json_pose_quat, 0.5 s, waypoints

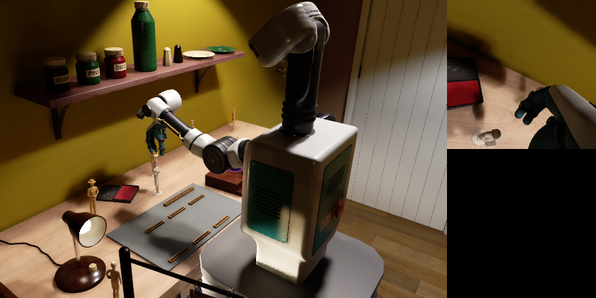R 674 -276 1063, -15 4 -99, 95 -26 -16, 45, tips 15 17 124, 24 77 125, 6 76 125, -10 40 66, -21 39 59. Base. Camera -305 646 1684, 53 -73 -42, -80 -60 2
{"arm": {"position": [0.674, -0.276, 1.063], "rotation": [0.063, -0.792, -0.606, 0.049], "gripper": 0.045, "thumb": [0.015, 0.017, 0.124], "index": [0.024, 0.077, 0.125], "middle": [0.006, 0.076, 0.125], "ring": [-0.010, 0.040, 0.066], "little": [-0.021, 0.039, 0.059]}, "base": [0.000, 0.000, 0.000]}

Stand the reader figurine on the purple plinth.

{"arm": {"position": [0.673, -0.276, 1.063], "thumb": [0.015, 0.016, 0.125], "middle": [0.006, 0.077, 0.125]}, "base": [0.002, 0.004, 0.000]}
